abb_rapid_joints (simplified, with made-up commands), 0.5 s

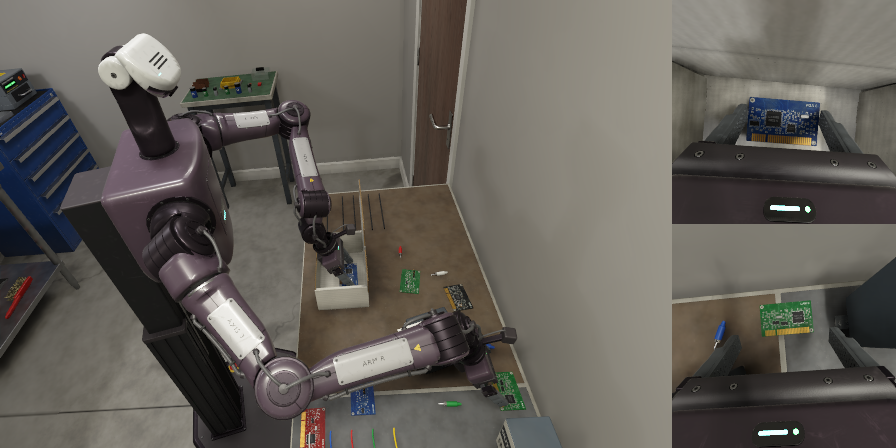R joints 36 52 -31 73 -55 -37 -92, 634 -447 72, 49 -13 -86, -26 -97 0, 110. L joints 84 14 -115 106 -58 -38 -17, 428 -11 31, 42 -10 -90, -24 -97 0, 89. Torso joints 814. Base. Camera 259 -796 929, 14 74 -66, 96 -26 -9
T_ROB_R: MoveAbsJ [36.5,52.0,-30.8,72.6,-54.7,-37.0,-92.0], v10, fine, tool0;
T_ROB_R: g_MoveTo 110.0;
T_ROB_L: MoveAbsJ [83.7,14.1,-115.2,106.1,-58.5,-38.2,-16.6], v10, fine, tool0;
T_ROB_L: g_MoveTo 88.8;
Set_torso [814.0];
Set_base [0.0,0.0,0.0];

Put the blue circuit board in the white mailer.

T_ROB_R: MoveAbsJ [36.5,51.9,-30.8,72.6,-54.7,-37.0,-92.0], v10, fine, tool0;
T_ROB_L: MoveAbsJ [83.5,13.3,-116.9,104.9,-56.5,-38.1,-17.1], v20, fine, tool0;
T_ROB_L: g_MoveTo 101.8;
Set_base [0.0,0.1,0.0];
